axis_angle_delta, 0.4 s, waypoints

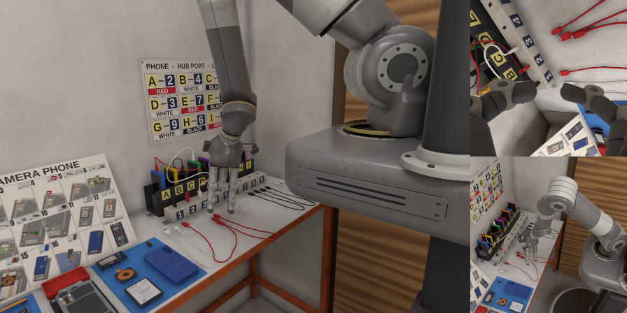R 552 -33 950, 52 -9 -85, -71 52 -48, 27, tips 0 -26 158, 30 125 157, 0 24 160, -30 122 159. Base. Camera -108 535 1267, 68 -68 -27, -72 -70 -4

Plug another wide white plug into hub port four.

position: 0.1 3.9 -3.1; rotation: -0.61 0.30 0.73 24.7; gripper: 2.7; thumb: 0.0 0.0 0.0; index: 0.0 -0.1 0.0; middle: 0.0 0.0 0.0; ring: 0.0 0.3 -0.3
base: 0.0 0.0 0.0
